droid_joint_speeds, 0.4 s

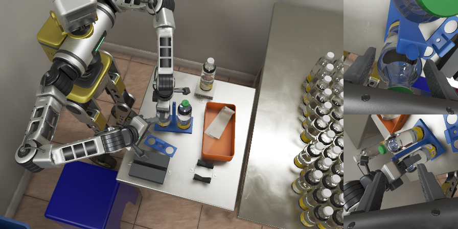R joints 115 74 -93 102 -50 73 50, 440 -247 323, 25 67 -70, -25 -66 -71, 50. L joints 119 -9 -122 75 -46 68 82, 417 -90 160, -6 -2 -100, 28 -96 0, 74. Torso joints 481. Base. Camera 678 -643 1393, -16 40 -90, 93 37 0

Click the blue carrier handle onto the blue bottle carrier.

[0.00, 0.00, 0.00, 0.00, 0.00, 0.00, 0.00, 0.55, 0.04, 0.01, 0.03, -0.01, 0.02, 0.05, -0.01, 0.32, 0.000, 0.000, 0.000, 0.000]
